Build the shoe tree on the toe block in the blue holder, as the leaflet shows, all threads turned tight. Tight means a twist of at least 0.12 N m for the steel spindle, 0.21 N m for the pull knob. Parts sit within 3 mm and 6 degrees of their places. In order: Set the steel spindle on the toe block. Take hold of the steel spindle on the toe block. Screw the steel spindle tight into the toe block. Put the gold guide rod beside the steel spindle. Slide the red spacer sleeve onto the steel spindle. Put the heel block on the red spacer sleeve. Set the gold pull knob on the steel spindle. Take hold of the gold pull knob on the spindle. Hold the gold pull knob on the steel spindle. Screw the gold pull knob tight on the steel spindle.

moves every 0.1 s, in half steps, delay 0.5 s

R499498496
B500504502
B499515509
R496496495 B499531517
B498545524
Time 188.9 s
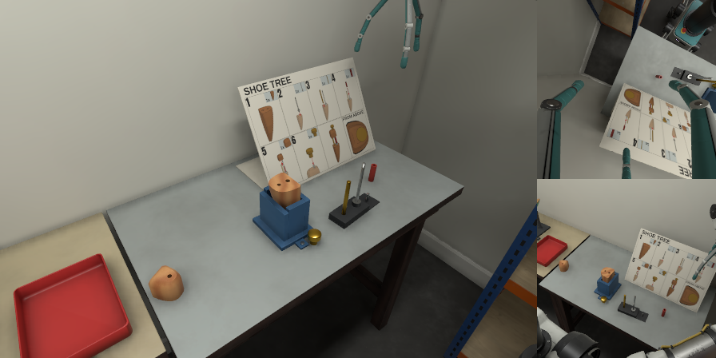C537 R583566483500600500414500450175t500404700i583548700m417548700e655525435

B497556530
B497560533
B497560534
B497554531
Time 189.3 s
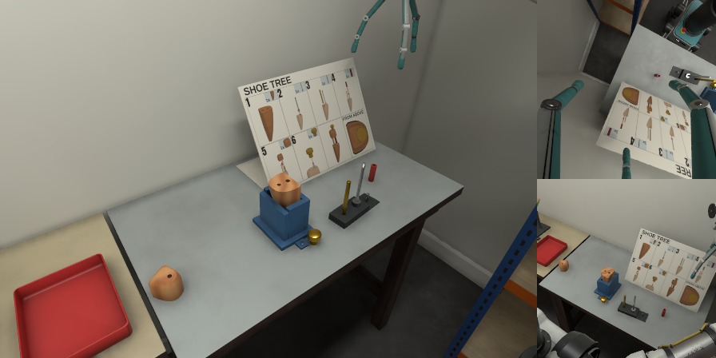C537 R579566482499600499414499448175t500404700i583548700m417548700e651525434

B497545527
B498533520
B499518512
hold
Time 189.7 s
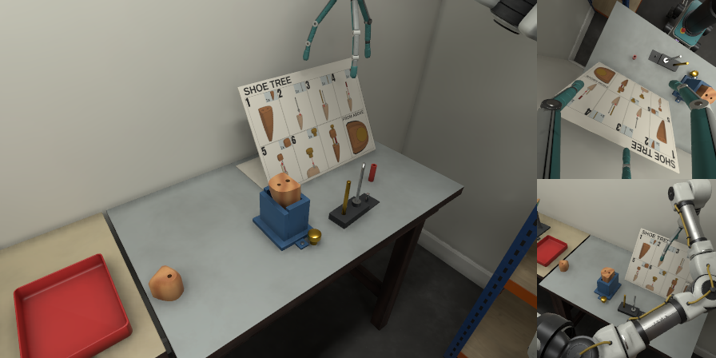C537 R541565463500600500420500441175t500404700i583548700m417548700e621525424

hold
hold
hold
hold
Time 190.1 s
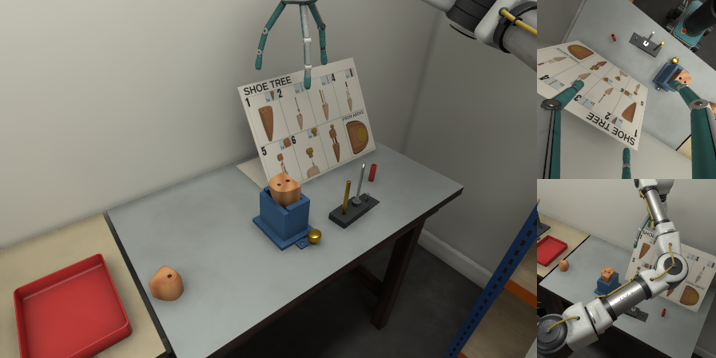C537 R515565447501600500424501435175t500404700i583548700m417548700e596525414

hold
hold
hold
hold
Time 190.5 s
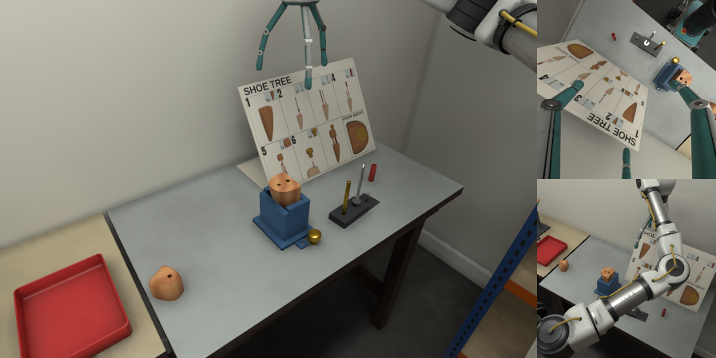C537 R517566449500600499424499435175t500404700i583548700m417548700e596526413

hold
R511504486500498500500t500505500i496498500m504498500e515496502 B500500500
R522512475500490500500t500510500i491495500m509495500e542494502
R540524459500472500500t500512500i490494500m510494500e570488502
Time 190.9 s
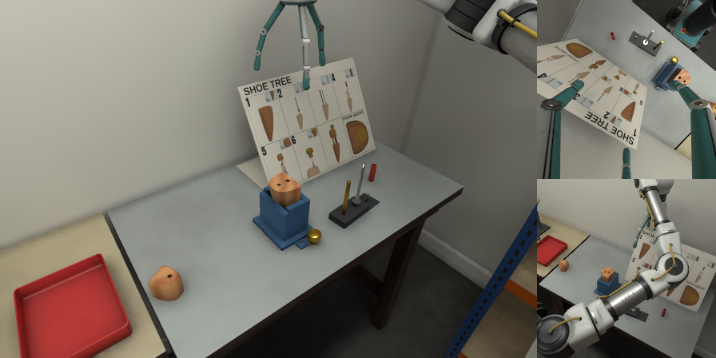C537 R515566448500600500424500435175t500404700i583548700m417548700e594525413

R553534448500452500500t500511500i491494500m509494500e590484500
R565542439500430500500t500511500i491495500m510494500e599488497
R571548431500414500500t500511500i490495500m510495500e601508497
R572550428500404500500t500511500i490495500m510495500e595524496
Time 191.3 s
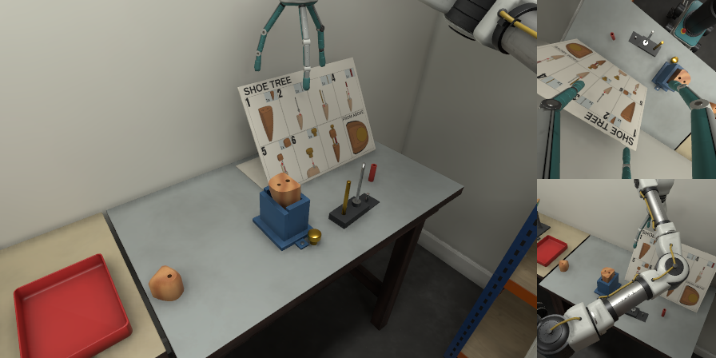C537 R516566447500600500424500435174t500407700i581547700m419547700e595525413

R572554428498402499500t500511500i490494500m510495500e593534495
R573554430498400499500t500511500i491494500m510494500
R572554428498400499500t500511500i490494500m510494500
R572554428500398500500t500511500i490494500m510494500
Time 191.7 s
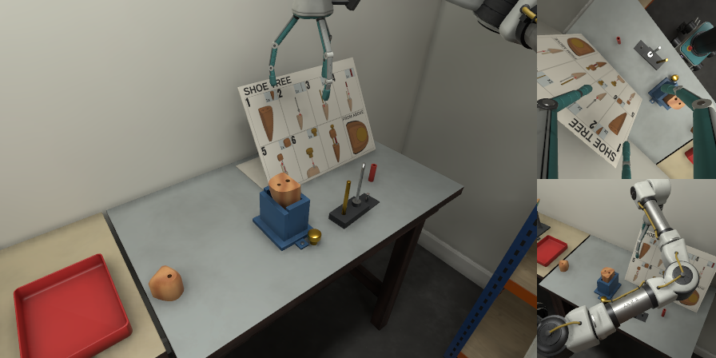C537 R524572440500600501445500417143t500423700i568539700m433539700e607523413

R571556431500400500500t500511500i490494500m510494500
R568556434500404500500t500512500i490494500m510494500
R563558437499410498500t500512500i490494500m510494500e575528478
R555556446499428498500t500512500i490494500m510494500
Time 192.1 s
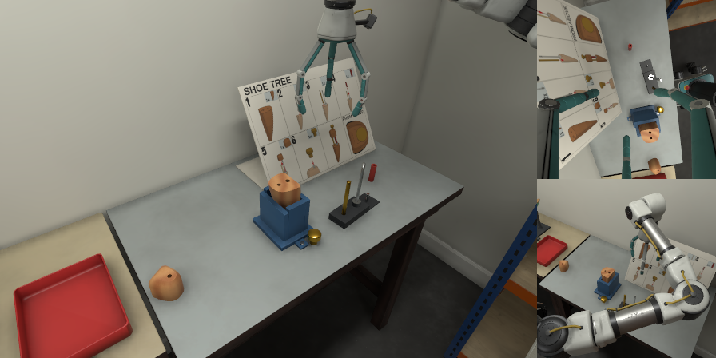C537 R535581429500600500495500400114t500437700i556532700m445532700e622527412

R546554453500448500500t500512500i489494500m510494500
R533548465498470501500t500512500i489494500m511494500
R520538477t500513500i489494500m511494500
R511522486t500512500i489494500m511494500
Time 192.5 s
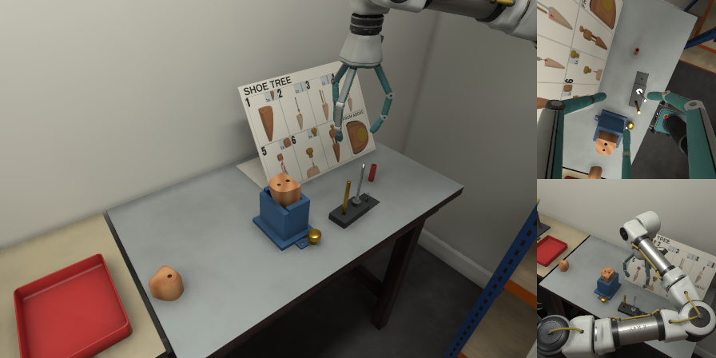C537 R547590418500600501548501412085t500452700i543525700m458525700e635533410

Rt500505499i494497499m506496499
R501502496t500517495i478487493m522487493
Rt500502500i497498500m503498500
Rt500510498i489493497m511493497
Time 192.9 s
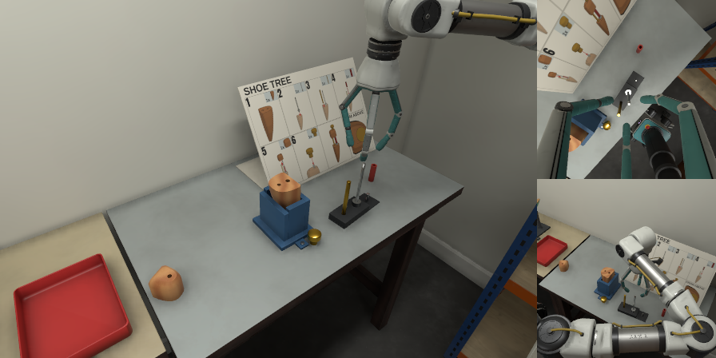C537 R554599412500600500571500429055t500467700i530517700m470517700e644536406

Rt500493503i509505504m491505504
hold
hold
Rt500498500i502502500m497502500
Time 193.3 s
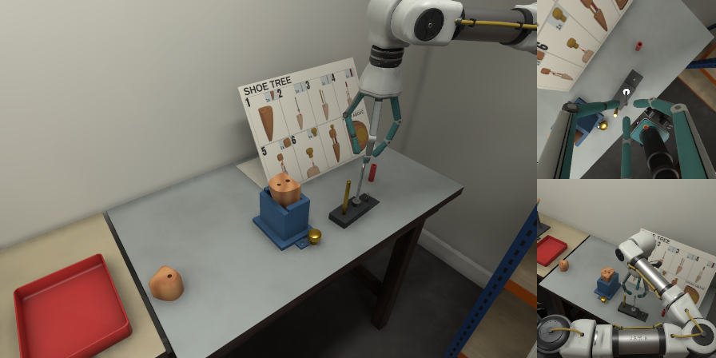C537 R555601411500600500571500430018t500483697i513508696m487507696e646538406

hold
hold
hold
hold
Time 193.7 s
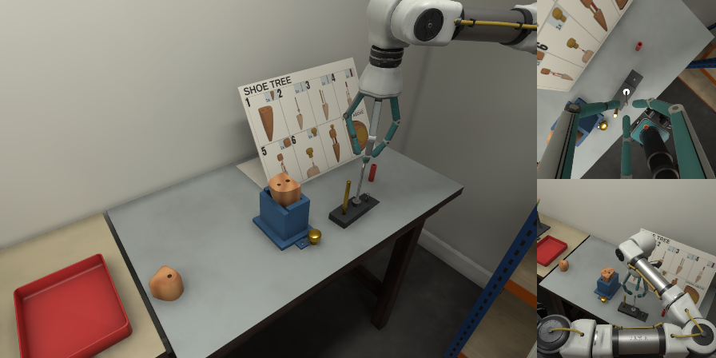C537 R555601411500600500571500430029t500479700i518510700m482510700e646538406

hold
hold
R499496496
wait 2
R499514496
R499536496502500499500
R499568498
R499592498
R499610498
R501618496
R501614496e504530499
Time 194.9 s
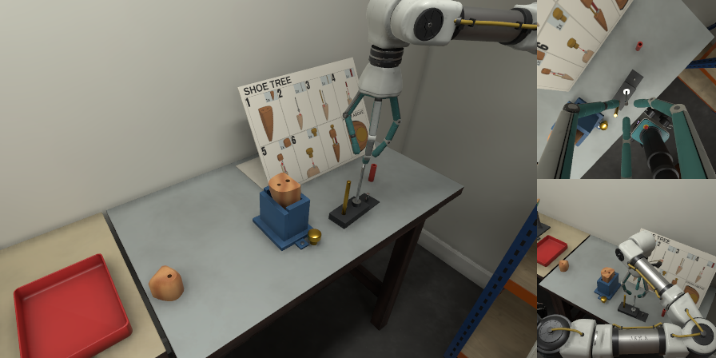C537 R555601411500600500571500430032t500478699i519511699m480511699e646538406

R501602496e502526499
R501580498
R501558498
R501534498
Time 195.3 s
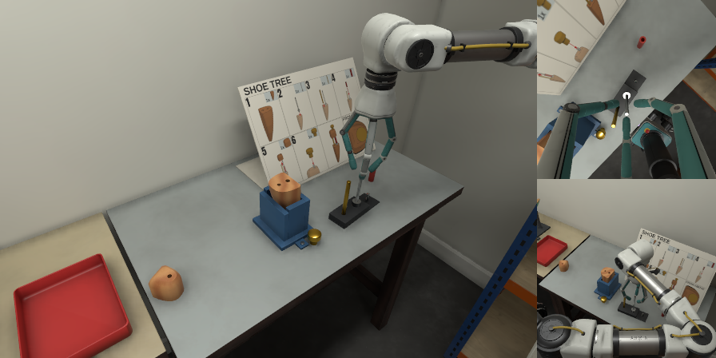C537 R554614411500600500571500430032t500478699i519511699m480511699e646542406

hold
hold
hold
hold
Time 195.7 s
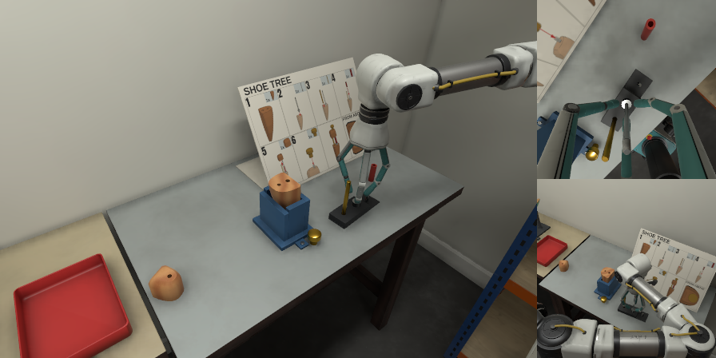C537 R555631411500600500571500430032t500478699i519511699m480511699e645547406

Rt500502500i498499500m502499500
Rt500505500i496497500m507496500
Rm508495500
Rt500505500i496497500m504498500
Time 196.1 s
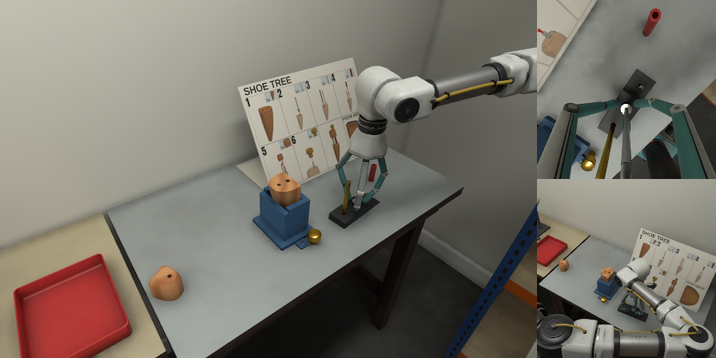C537 R555636411500600500571500430032t500478699i519511699m480511699e645548406

Rt500505500i496498500m503498500
Rt500500501i496498500m501500500
Rt500504499i495497498m507496498
Rt500509496i489493495m513492495
Rt500514494i484490493m518489492
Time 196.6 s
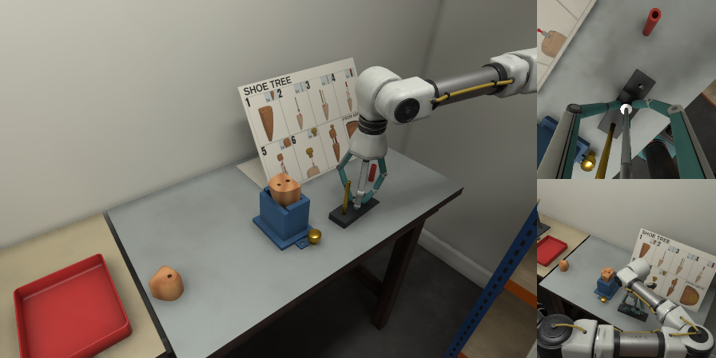C537 R555636411500600500571500430021t500482699i515509699m487508699e645548406

hold
Rt500512496m517490493
Ri484490493
hold
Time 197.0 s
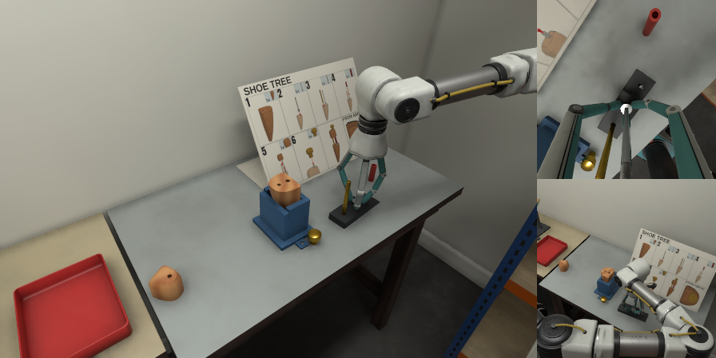C537 R555636411500600500571500430018t500484700i514508700m487507700e645548406

hold
R499478498
R499454498
R499416498
R499384496
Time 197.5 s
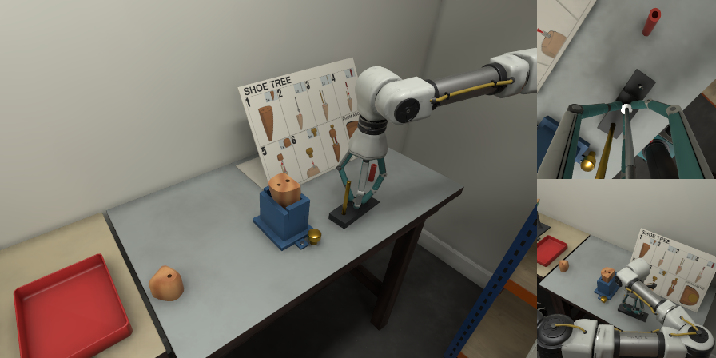C537 R555636411500600500571500430016t500485698i513508699m488507699e645548406

R497360497
R492352494499496498500
R473366487499482498500e472452511
R447388478499466498500
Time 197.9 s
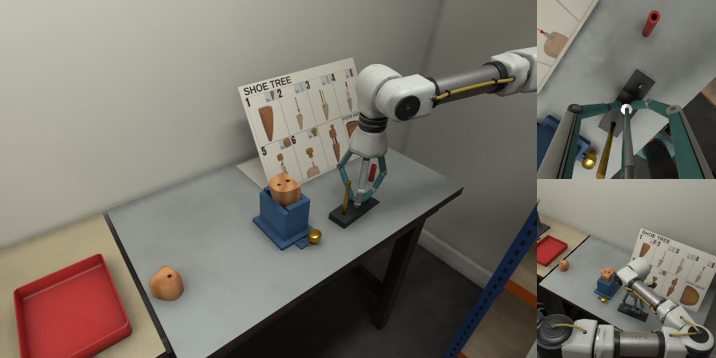C537 R555634411500600500571500430016t500485698i513508699m488507699e645548406

R415420467499450498500
R387446457499438498500
R369472452499430498500
R359488448500428500500e361486529
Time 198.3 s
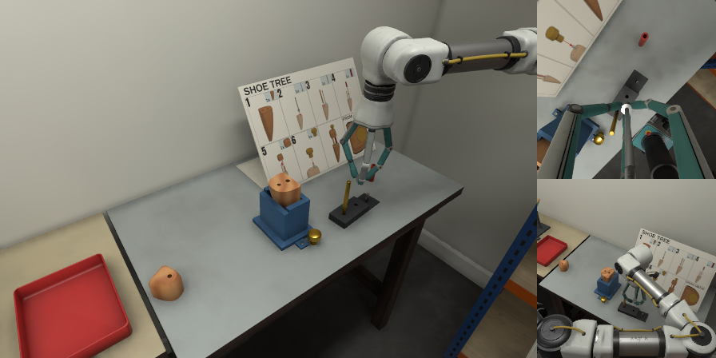C537 R554614411500600501572501430016t500485698i513508699m488507699e646542406

R361498448500428500500
R365504449500430500500
R380506455500442500500
R396508460500456500500
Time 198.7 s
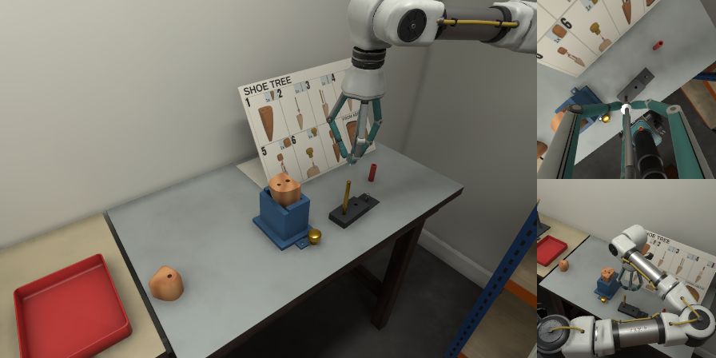C537 R544600407501600500585500448016t500485698i513508699m488507699e634536410

R420506470501474502500
R443502476
R466500485
hold
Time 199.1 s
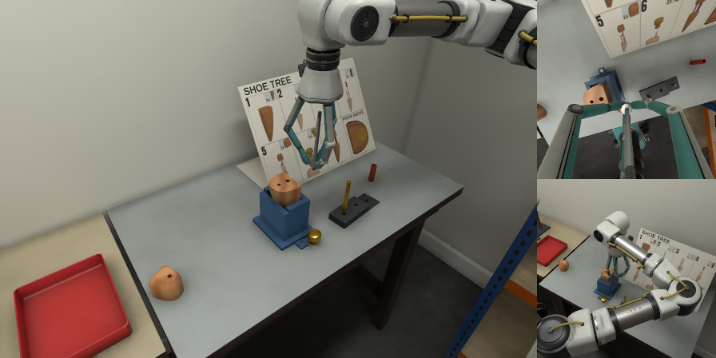C537 R522599399501600500599499485016t500485698i513508699m488507699e610534414

R494498495
hold
hold
hold
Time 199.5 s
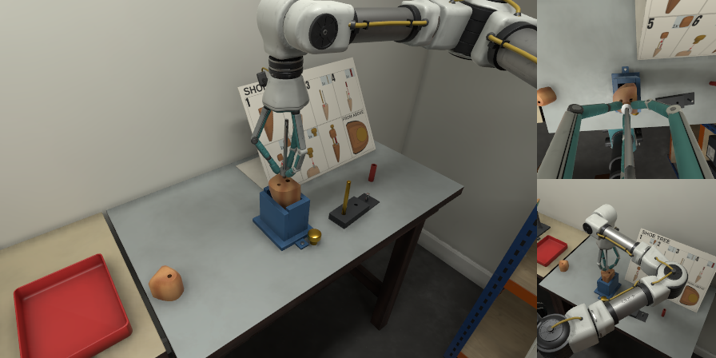C537 R507600394501600501600498505016t500485698i513508699m488507699e595535414

hold
Rt500511497i483491493
hold
hold
R501500498
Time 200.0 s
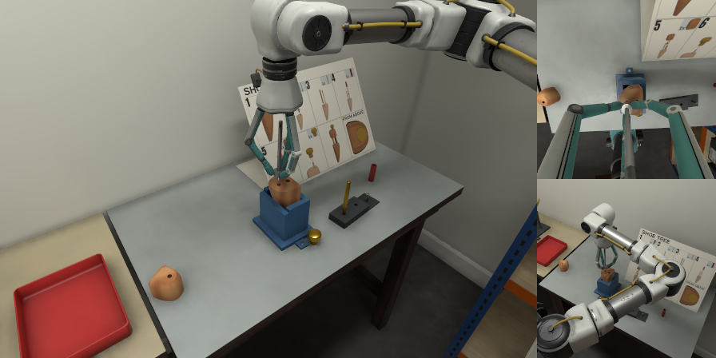C537 R505600394501600501600499505016t500485698i513508699m488507699e593535414

R501504498
R501508498
R501510496
R501512496502500499500
R501512498
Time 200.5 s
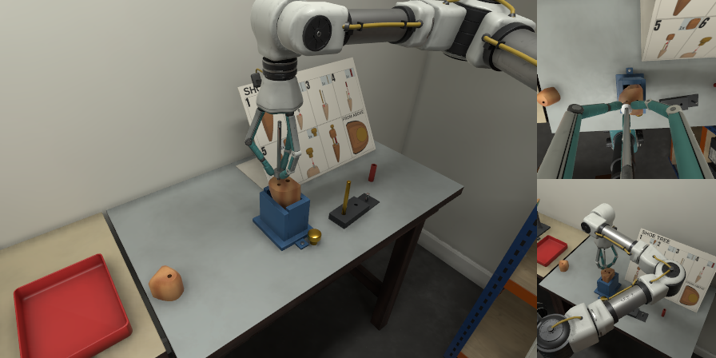C537 R505600394501600500600499505016t500485699i513508699m488506699e593535414

R501512498
R501512498
R501512498
R499510496i484491494m518492493
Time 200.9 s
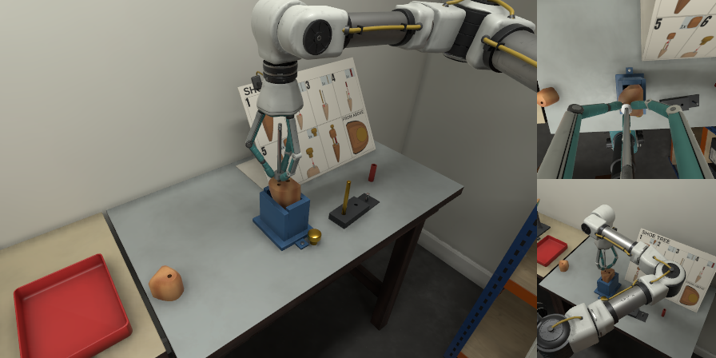C537 R505602393501600500600499505016t500485699i513508699m488506699e593536414

R499508496
hold
hold
hold
